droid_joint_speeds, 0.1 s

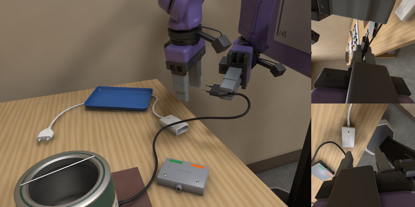R joints 123 -4 60 83 106 94 -98, 426 55 105, -13 -15 -98, -66 -72 20, 56. L joints 128 -15 57 123 -28 -142 139, 352 104 113, 60 75 -28, -17 -23 -96, 13. Torso joints 661. Camera 579 595 344, -12 -89 -45, -99 15 -3

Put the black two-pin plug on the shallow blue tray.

[0.05, -0.08, 0.11, 0.03, 0.03, 0.04, 0.12, 0.40, -0.03, -0.03, 0.00, -0.17, -0.02, -0.04, -0.10, 1.00, 0.000]
